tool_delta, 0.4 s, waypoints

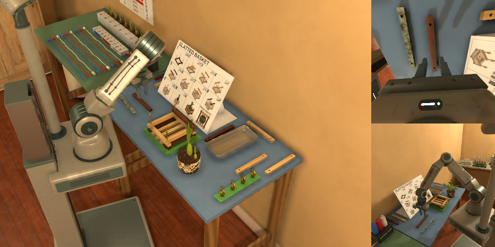R -236 1230 1610, 0 100 0, 81 0 59, 30. Base. Camera 1298, -1 66 75, 100 2 0

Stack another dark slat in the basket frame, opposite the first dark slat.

R500501550500500500500 B500500500
